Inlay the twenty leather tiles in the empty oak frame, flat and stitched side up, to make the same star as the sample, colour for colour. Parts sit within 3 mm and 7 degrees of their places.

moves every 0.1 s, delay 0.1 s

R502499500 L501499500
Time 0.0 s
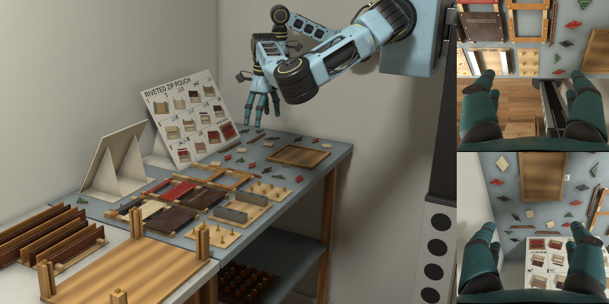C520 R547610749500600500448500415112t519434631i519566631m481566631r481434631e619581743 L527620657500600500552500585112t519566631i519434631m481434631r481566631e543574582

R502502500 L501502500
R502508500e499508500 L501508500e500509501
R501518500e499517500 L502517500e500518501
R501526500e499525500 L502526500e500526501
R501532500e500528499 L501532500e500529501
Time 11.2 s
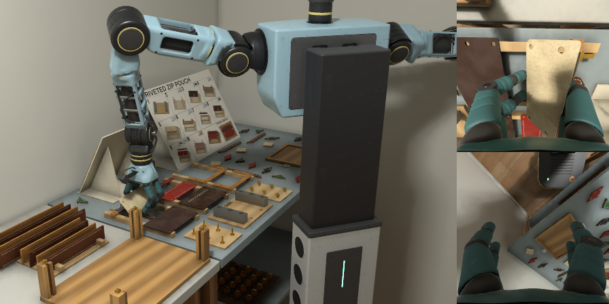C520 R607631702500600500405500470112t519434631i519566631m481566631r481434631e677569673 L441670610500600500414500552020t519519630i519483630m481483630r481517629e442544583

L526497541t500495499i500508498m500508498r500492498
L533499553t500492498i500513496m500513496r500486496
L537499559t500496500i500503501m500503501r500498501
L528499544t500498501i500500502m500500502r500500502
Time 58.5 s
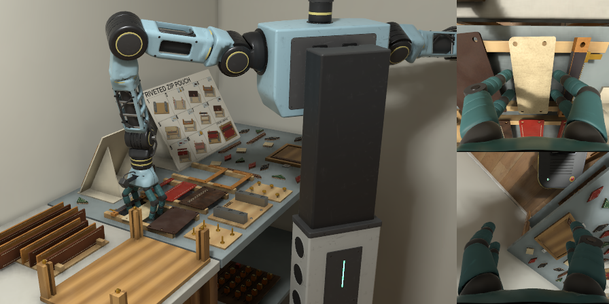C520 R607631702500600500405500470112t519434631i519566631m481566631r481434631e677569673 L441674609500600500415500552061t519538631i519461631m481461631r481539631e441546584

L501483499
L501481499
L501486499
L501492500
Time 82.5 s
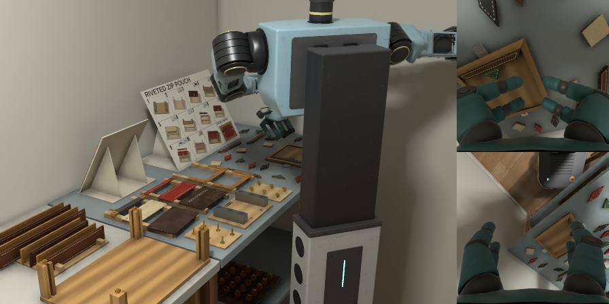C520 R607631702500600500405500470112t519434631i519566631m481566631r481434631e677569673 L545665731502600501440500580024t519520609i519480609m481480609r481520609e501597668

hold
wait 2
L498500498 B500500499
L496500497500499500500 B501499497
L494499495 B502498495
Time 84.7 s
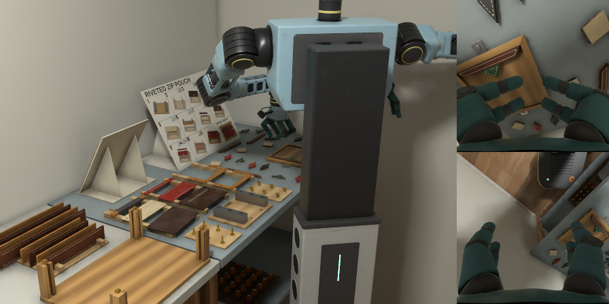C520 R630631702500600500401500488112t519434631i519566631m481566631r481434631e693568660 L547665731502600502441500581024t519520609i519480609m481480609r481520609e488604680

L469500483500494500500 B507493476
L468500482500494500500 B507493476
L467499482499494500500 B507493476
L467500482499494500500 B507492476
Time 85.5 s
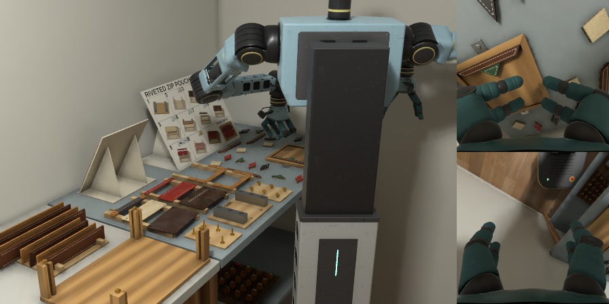C520 R647631700500600500400500502112t519434631i519566631m481566631r481434631e703568650 L547665732502600502441500581024t519520609i519480609m481480609r481520609e483604686

L468499482499494501500 B507493476
L469500482499494501500 B507493476
L469500484499494500500 B507493477
L470500484500494500500 B507493478
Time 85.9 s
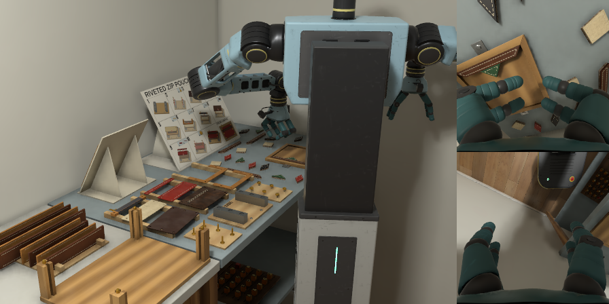C520 R655631697500600500400500509112t519434631i519566631m481566631r481434631e707568644 L547665731502600502441500581024t519520609i519480609m481480609r481520609e481601690

L470499485500495500500 B506493478
L471500484500495500500 B506494479
L473500484500495500500 B506494480
L474500485499495500500 B506494481
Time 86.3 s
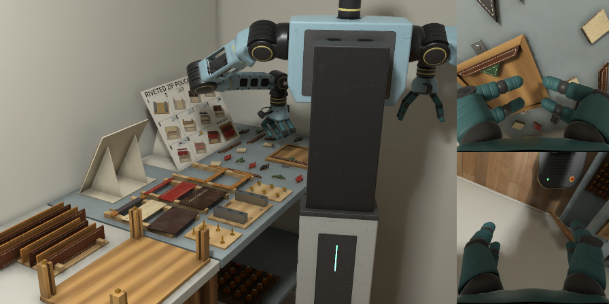C520 R662631695500600500401500516112t519434631i519566631m481566631r481434631e711569638 L546665731502600502441499581024t519520609i519480609m481480609r481520609e480598693

L475500487499495500500 B505495482
L477499488499495500500 B505495483
L478499488500496500500 B505495484
L480500489500496501500 B504496485
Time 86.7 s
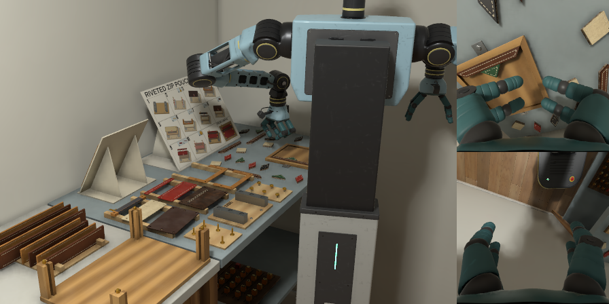C520 R668631692500600500402500521112t519434631i519566631m481566631r481434631e714569633 L546665731502600501441500580024t519520609i519480609m481480609r481520609e479593695

L482500490 B504496486
L483500491500497500500 B504496488
L485499492500497500500 B503497490
L487500493 B502498491
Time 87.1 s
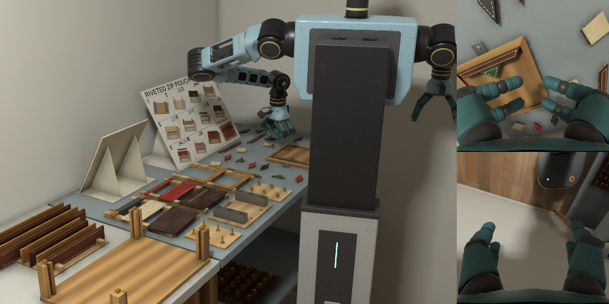C520 R673631690500600500403500525112t519434631i519566631m481566631r481434631e716569629 L546665731502600502441499581024t519520609i519480609m481480609r481520609e479588698

L489500493500498500500 B502498492
L491500495 B502498494
L493499496 B502498496
L495499497499499500500 B501499497
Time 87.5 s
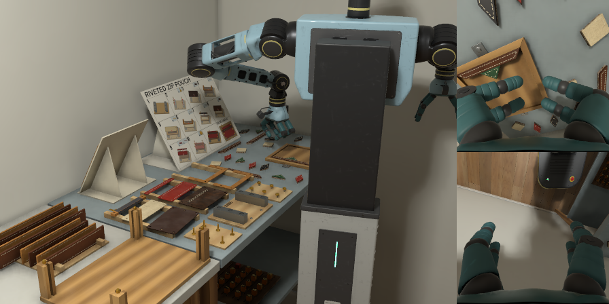C520 R675631689500600500404500527112t519434631i519566631m481566631r481434631e717569626 L546665731502600502441499580024t519520609i519480609m481480609r481520609e479585699

hold
hold
hold
hold
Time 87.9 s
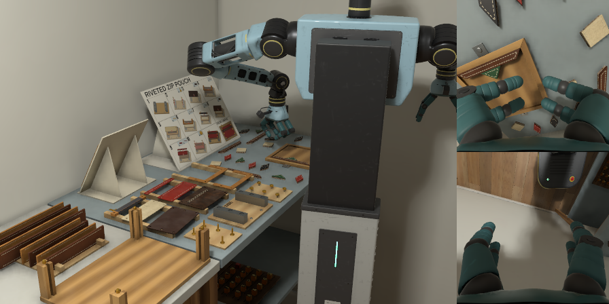C520 R675631689500600500404500527112t519434631i519566631m481566631r481434631e718569626 L545665731502600501440500580024t519520609i519480609m481480609r481520609e479584699

hold
L497500508500498500500
L493500519500495500500
L488499534500492500500
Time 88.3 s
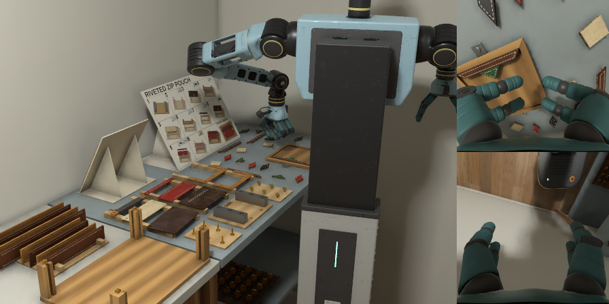C520 R675631689500600500404500527112t519434631i519566631m481566631r481434631e718569626 L545665732502600501439500580024t519520609i519480609m481480609r481520609e479584699

L485499545500489500500
L482499556500486501500
L480501562500485501500
L479511564500484501500
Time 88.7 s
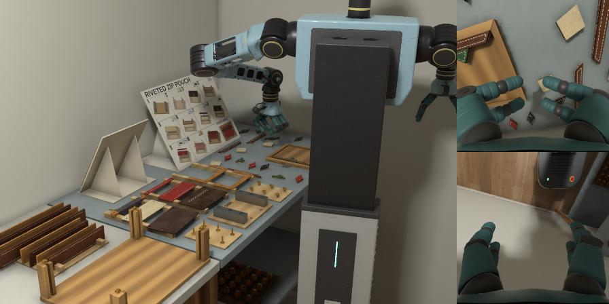C520 R675631689500600500404500527112t519434631i519566631m481566631r481434631e718569626 L540665748501600500429501571024t519520609i519480609m481480609r481520609e481586702

L479521563500484501500
L481525555500486501500
L484523545501489501500
L489516531502492501500
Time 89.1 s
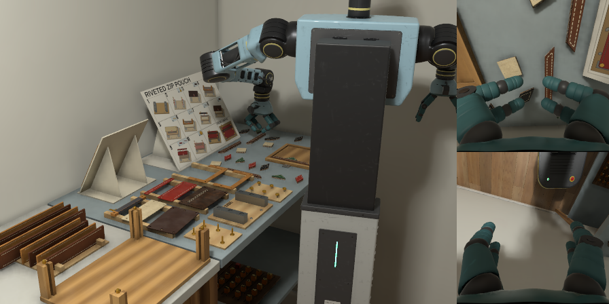C520 R675631689500600500404500527112t519434631i519566631m481566631r481434631e718569626 L533671769501600498418501558024t519520609i519480609m481480609r481520609e490593708

L493510519502495501500
hold
hold
L499500500
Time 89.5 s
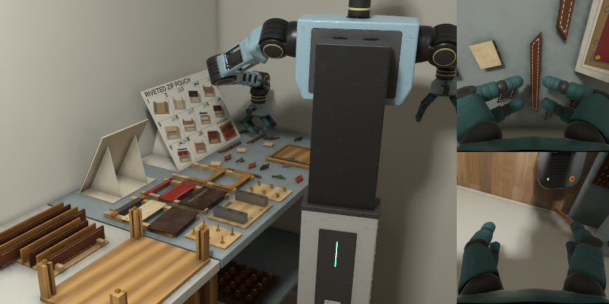C520 R675631689500600500404500527112t519434631i519566631m481566631r481434631e718568626 L531675775500600499415500553024t519520609i519480609m481480609r481520609e496596712

hold
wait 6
L501499500
hold
hold
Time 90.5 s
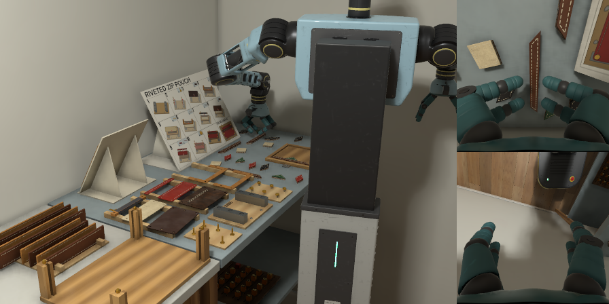C520 R675631689500600500404500527112t519434631i519566631m481566631r481434631e718569626 L531675775500600500415500553024t519520609i519480609m481480609r481520609e496596712

L500499499
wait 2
L499503499t500498499i500502499m500501499r500498499
L498507499t500497498i500505497m500504498r500496498
L497511498500499500500t500499499i500502499m500501500r500499500
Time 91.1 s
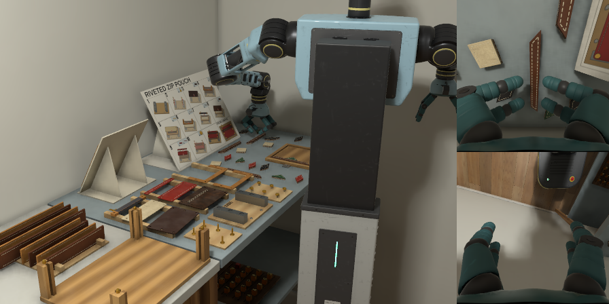C520 R675631689500600500404500527112t519434631i519566631m481566631r481434631e718569626 L531675776500600500415500553022t519519609i519480609m481480609r481520609e496596712

L498512498t500498499i500503499m500503499r500497499
L499511499t500500501i500500501m500500501r500500501
L500509499t500498499i500502499m500502499r500497499
L500506499t500501501i500499501m500499501r500501501
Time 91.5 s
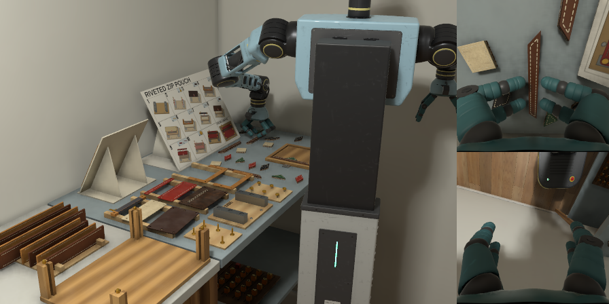C520 R675631689500600500404500527112t519434631i519566631m481566631r481434631e718569626 L531679776500600500415500552018t519517608i519483608m481483608r481517608e497597712

L499504499t500499500i500502500m500502500r500498500
Lt500498499i500504498m500504498r500496498
Lt500496498i500506497m500506497r500494497
Lt500500501i500499501m500499501r500501501
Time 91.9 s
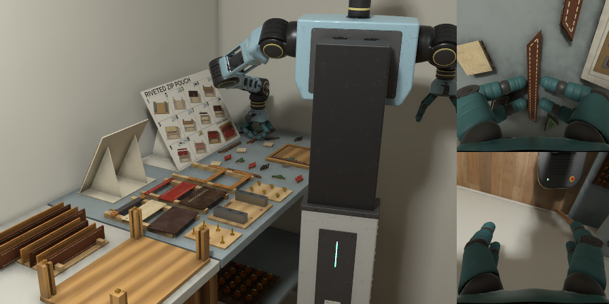C520 R675631689500600500404500527112t519434631i519566631m481566631r481434631e718569626 L530681776500600500415500552014t519516608i519485607m481485607r481515607e498598712

hold
hold
Lt500496500i500504501m500504501r500496501
Lt500495500i500504501m500504501r500496501
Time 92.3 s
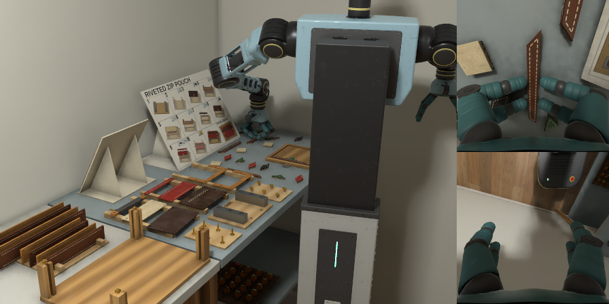C520 R675631689500600500404500527112t519434631i519566631m481566631r481434631e718569626 L530681776500600500415500552016t519516609i519484609m481484609r481516609e498598712

Lt500495500i500505500m500505500r500495500
Lt500495500i500505500m500505500r500495500
Lt500500499i500501499m500501499r500499499
Lt500498498i500503497m500503497r500497497
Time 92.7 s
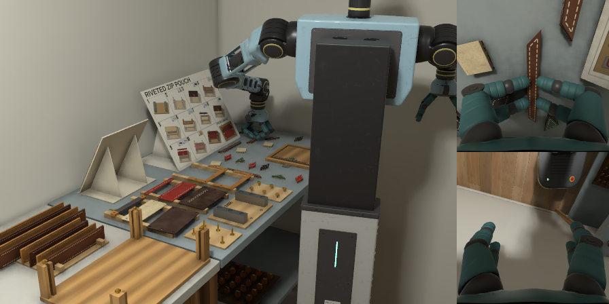C520 R675631689500600500404500527112t519434631i519566631m481566631r481434631e718569626 L530681776500600500415500552006t519511609i519488609m481488609r481512609e498598712

L500499499t500497498i500505497m500504497r500496497
L500495499i500505497m500505497r500495497
L502488494t500496498i500506497r500494497
L506482486i500507496m500506496
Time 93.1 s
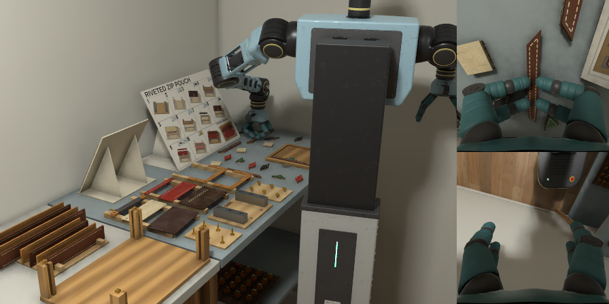C520 R675631689500600500404500527112t519434631i519566631m481566631r481434631e718569626 L531680776500600500415500552005t519511609i519489609m481489608r481511608e498598712

L511479474t500495497m500507496r500493496
L518479462i500508495r500493495
L523483452
L527489444
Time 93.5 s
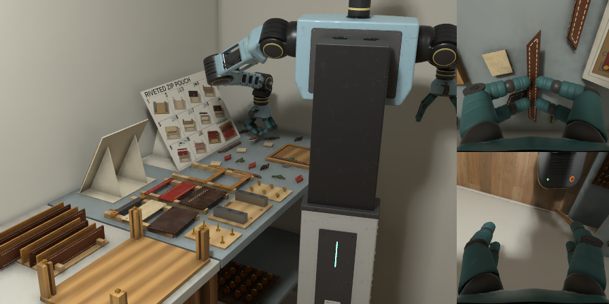C520 R675631689500600500404500527112t519434631i519566631m481566631r481434631e718569626 L534674769499600501414499552005t519511609i519489609m481489609r481511609e492595709

L529495440
L531499438
L529504442
L524510450499500499500
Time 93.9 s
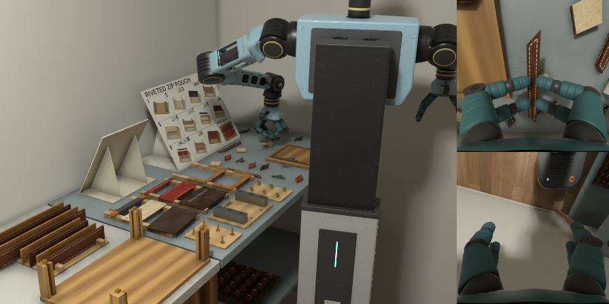C520 R675631689500600500404500527112t519434631i519566631m481566631r481434631e718569626 L543671750499600501415499552005t519511609i519489609m481489609r481511609e486593704

L518513463
L512511475
L507507486
hold
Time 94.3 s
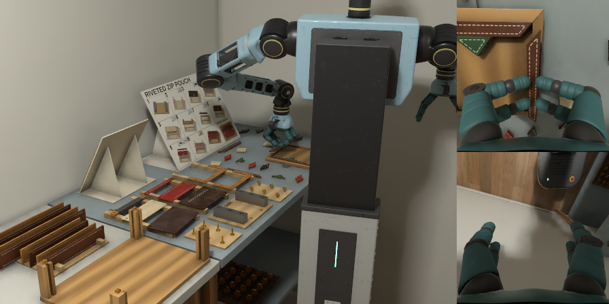C520 R675631689500600500404500527112t519434631i519566631m481566631r481434631e718569626 L550675735500600500415500552005t519511609i519489609m481489609r481511609e486595701

hold
hold
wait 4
L499500498
L499501498
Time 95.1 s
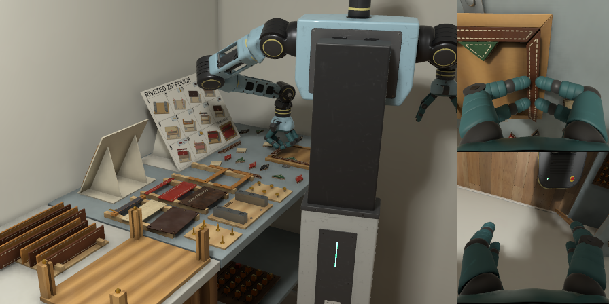C520 R675631689500600500404500527112t519434631i519566631m481566631r481434631e718569626 L551676734500600500415500552005t519511609i519489609m481489609r481511609e486596701

Li500508493m500508494
L499502499
L500503499
L500504499
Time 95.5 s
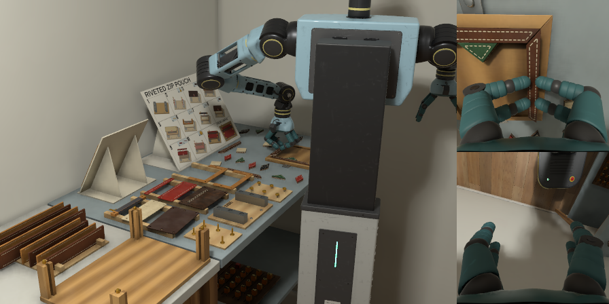C520 R675631689500600500404500527112t519434631i519566631m481566631r481434631e718569626 L551676734500600500415500552005t519511609i519489609m481489609r481511609e486596701

L499505499
L499505499
L499504499
hold
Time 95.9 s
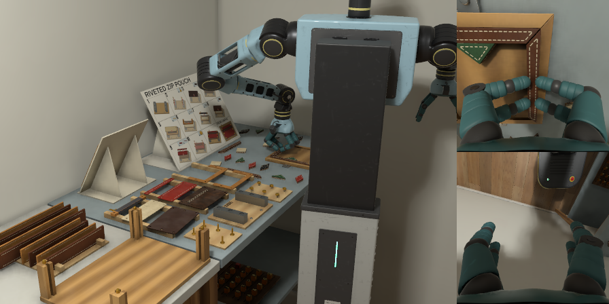C520 R675631689500600500404500527112t519434631i519566631m481566631r481434631e718569626 L550678734500600500415500552005t519511609i519489609m481489609r481511609e487596701

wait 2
Lt500496497i500506495m500506496r500494496
L499499499t500499499i500502499m500502499r500498499
L499498499t500501500i500499500m500499500r500501500
L499496499t500504500i500496500m500497500r500504500
L500494499t500506500i500494500m500494500r500506500
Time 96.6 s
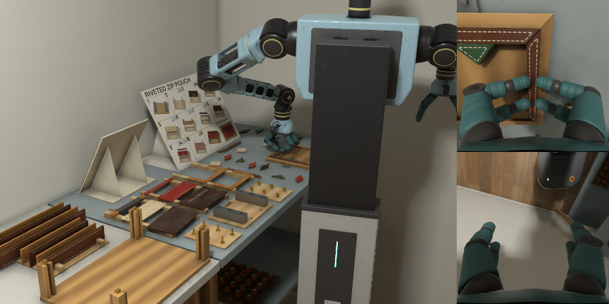C520 R675631689500600500404500527112t519434631i519566631m481566631r481434631e718569626 L550678734500600500415500552006t519511609i519489609m481489609r481511609e487597701

L499491499500501500500t500515502i500485502m500485502r500515502
L493487500500507500500t500514503i500486503m500486503r500514503
L486484502501515500500
L475488504501526499500
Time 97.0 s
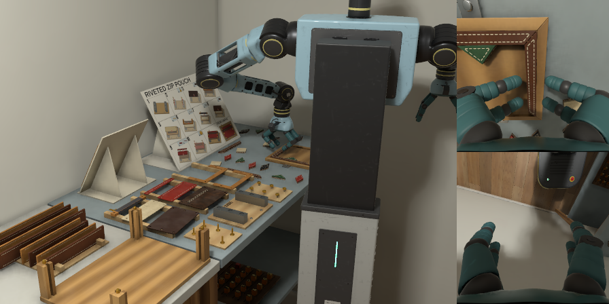C520 R675631689500600500404500527112t519434631i519566631m481566631r481434631e718569626 L549675734500600500417500555033t519525611i519476611m481476611r481524611e486595701

L467493505502535498500
L459498506502542497500
L455499507502547497500m500499500
L453499507502549497500
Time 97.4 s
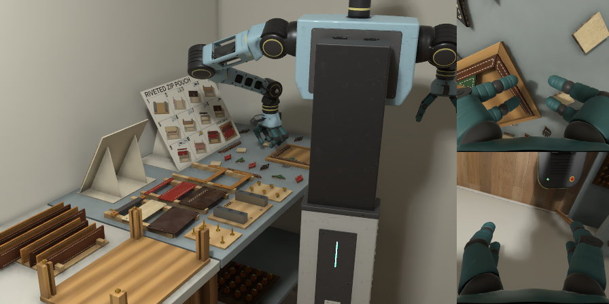C520 R675631689500600500404500527112t519434631i519566631m481566631r481434631e718569626 L538673736503600501446500584038t519527612i519473612m481473612r481527612e480586698

L454499508502549496500
L459500507501543497500
L466501506501535497500
L477503504500524498500
